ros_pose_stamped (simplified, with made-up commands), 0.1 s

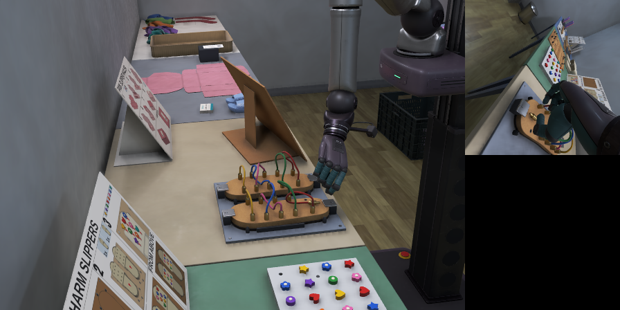R 425 301 75, 42 1 -91, 3 100 3, 12, tips 17 27 107, 17 67 108, 6 43 74, -10 40 66, -22 39 60. Base. Camera 760 1369 689, -9 -90 -42, -99 12 -4
pose: {position: {x: 0.4250, y: 0.3007, z: 0.0748}, orientation: {x: 0.020, y: 0.976, z: 0.012, w: 0.214}}
gripper: {position: 0.0124}
thumb: {thumb_x: 0.0173, thumb_y: 0.0275, thumb_z: 0.1065}
index: {index_x: 0.0172, index_y: 0.0666, index_z: 0.1080}
middle: {middle_x: 0.0061, middle_y: 0.0433, middle_z: 0.0742}
ring: {ring_x: -0.0102, ring_y: 0.0400, ring_z: 0.0660}
little: {little_x: -0.0216, little_y: 0.0390, little_z: 0.0596}
base: {forward: 0.0000, left: 0.0000, turn_left: 0.000}

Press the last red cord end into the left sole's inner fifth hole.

pose: {position: {x: 0.4263, y: 0.2998, z: 0.0605}, orientation: {x: -0.023, y: 0.990, z: 0.043, w: 0.132}}
gripper: {position: 0.0125}
thumb: {thumb_x: 0.0173, thumb_y: 0.0274, thumb_z: 0.1067}
index: {index_x: 0.0173, index_y: 0.0665, index_z: 0.1078}
middle: {middle_x: 0.0060, middle_y: 0.0433, middle_z: 0.0746}
ring: {ring_x: -0.0103, ring_y: 0.0401, ring_z: 0.0657}
little: {little_x: -0.0209, little_y: 0.0390, little_z: 0.0587}
